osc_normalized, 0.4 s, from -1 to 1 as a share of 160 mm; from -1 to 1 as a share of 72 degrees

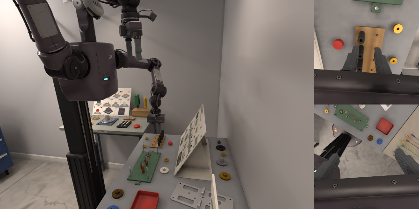R 333 -137 606, 0 1 -100, 59 -81 -1, 110. L 319 199 111, -1 0 -100, -100 0 1, 30. Base. Camera 579 -795 622, -23 93 -30, 97 22 -5

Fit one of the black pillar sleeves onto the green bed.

[-0.002, 0.008, 0.001, 0.000, 0.000, 0.000, -1.00, 0.065, 0.445, -0.058, 0.000, 0.000, 0.000, 0.46, 0.000, 0.000, 0.000]
